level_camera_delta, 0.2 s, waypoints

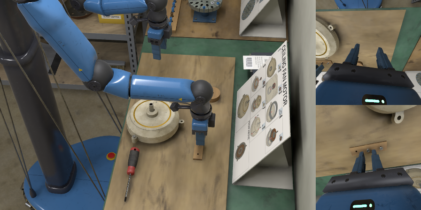R 66 1379 1122, 0 100 0, 15 0 99, 23. L -66 1277 1459, 0 100 -1, 34 1 94, 51. Base. Camera 1436, -4 73 68, 100 6 0

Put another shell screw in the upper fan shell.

R500500500500500500500 L500500500 B500500500
